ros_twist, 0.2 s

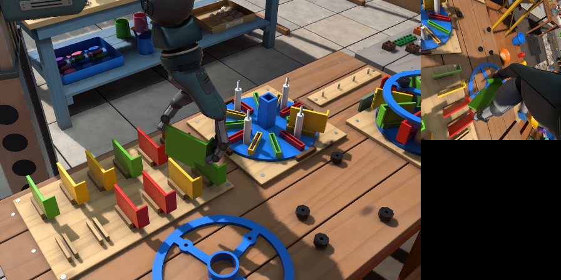R 265 -568 190, -38 7 -92, 70 -63 -33, 86, tips 15 -2 125, 21 100 125, 4 98 125. Base. Camera 128 -1149 680, 22 74 -64, 96 -29 0

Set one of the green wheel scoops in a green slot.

twist: {linear: {x: 0.234, y: 0.062, z: 0.000}, angular: {x: 0.01, y: 0.00, z: 0.46}}
gripper: {position: 0.071}
thumb: {thumb_x: 0.000, thumb_y: 0.000, thumb_z: 0.000}
index: {index_x: 0.000, index_y: 0.000, index_z: 0.000}
middle: {middle_x: 0.000, middle_y: 0.000, middle_z: 0.000}
cmd_vel: {linear: {x: 0.000, y: 0.000}, angular: {z: 0.00}}
